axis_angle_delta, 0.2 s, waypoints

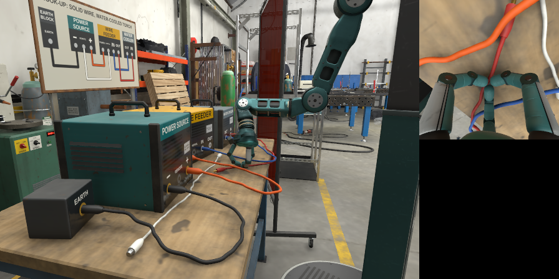R 376 209 5, 12 6 -99, 82 -57 7, 7, tips 0 -12 136, 10 6 137, -10 6 134. Base. Camera -214 1048 344, 66 -72 -22, -74 -67 -1

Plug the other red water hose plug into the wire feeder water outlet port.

position: -1.2 -1.8 -0.4; rotation: 0.00 0.00 -1.00 14.7; gripper: 0.0; thumb: 0.0 0.8 -0.5; index: -1.2 -0.7 -0.9; middle: 0.7 -0.4 -0.6
base: 0.0 0.0 0.0
